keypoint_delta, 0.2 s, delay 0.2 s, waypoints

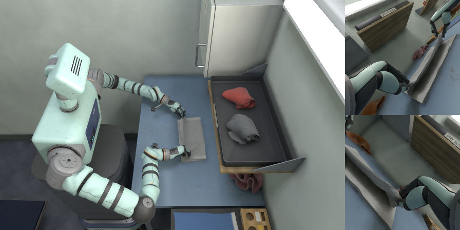R 50 1028 586, 57 81 13, 79 -59 19, 0, tips 12 31 105, 18 44 106, 4 42 107. L 30 1025 833, 52 81 -28, -72 59 37, 0, tips 12 -31 105, 19 -44 106, 3 -43 106. Base. Camera 1072, -2 77 63, 100 2 0

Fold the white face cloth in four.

R491509498503498502502497502t507538478i498475486m501485490 L491509500502497500501497499t506461476i496526485m501514491 B501500500
